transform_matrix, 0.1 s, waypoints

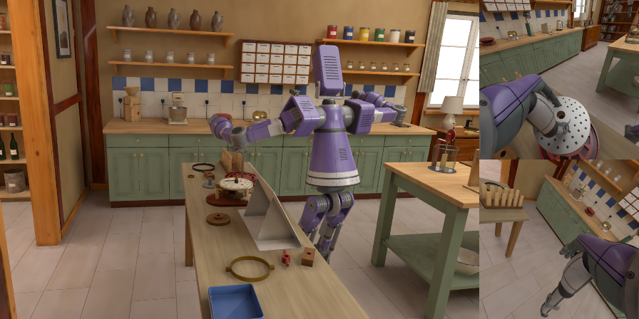R 375 -401 372, 0 0 -100, 97 26 0, 96, tips 15 -12 123, 21 106 124, 4 106 125, -13 107 122. L 425 328 241, -35 -36 -87, -71 70 0, 20, tips 14 -22 124, 15 -69 125, 7 -45 62, -10 -44 55. Base. Camera -1523 1280 779, 86 -43 -27, -43 -90 5
right matrix: -0.258 0.966 0.002 0.375 0.966 0.258 -0.001 -0.401 -0.002 0.002 -1.000 0.372; gripper: 0.096; thumb: 0.015 -0.012 0.123; index: 0.021 0.106 0.124; middle: 0.004 0.106 0.125; ring: -0.013 0.107 0.122
left matrix: -0.608 -0.712 -0.350 0.425 -0.616 0.702 -0.358 0.328 0.500 -0.002 -0.866 0.241; gripper: 0.020; thumb: 0.014 -0.022 0.124; index: 0.015 -0.069 0.125; middle: 0.007 -0.045 0.062; ring: -0.010 -0.044 0.055
base: 0.000 0.000 0.000

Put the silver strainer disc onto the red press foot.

right matrix: -0.258 0.966 0.003 0.374 0.966 0.258 -0.001 -0.401 -0.002 0.002 -1.000 0.372
left matrix: -0.605 -0.716 -0.348 0.425 -0.618 0.698 -0.361 0.306 0.501 -0.003 -0.865 0.231; gripper: 0.005; thumb: 0.015 -0.038 0.120; index: 0.017 -0.054 0.121; middle: 0.007 -0.045 0.063
